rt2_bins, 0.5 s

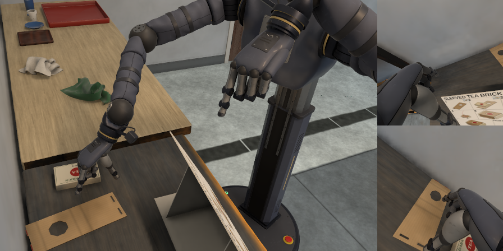R 690 -134 888, 1 15 -99, 99 -16 -1, 72, tips 15 -12 123, 16 105 124, 6 44 74, -10 40 66, -22 39 60. L 554 211 1296, 0 0 -100, -100 0 0, 72, tips 15 12 123, 15 -105 124, 6 -44 74, -10 -40 67, -22 -39 60. Camera 1034 526 1639, -59 -55 -59, -72 69 7

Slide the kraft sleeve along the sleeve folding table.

0 150 132 87 131 127 123 65 128 128 128 128 128 128 128 128 128 128 128 128 128 128 128 128 128 128 128 128 128 64 128 128 128 128 128 128 128 128 128 128 128 128 128 128 128
